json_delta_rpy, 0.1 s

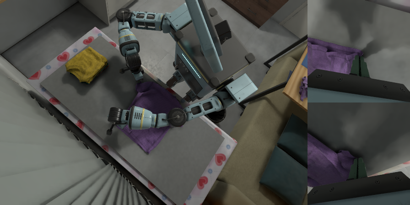R 356 -162 53, -7 21 -97, -19 -96 -20, 1. L 609 18 34, -2 5 -100, 30 -95 -5, 2. Base. Camera 662 193 1086, -28 -16 -95, -82 55 16

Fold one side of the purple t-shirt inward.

{"right": {"position": {"x": -0.1, "y": -0.6, "z": -0.3}, "grip": 0.00}, "left": {"grip": 0.00}}
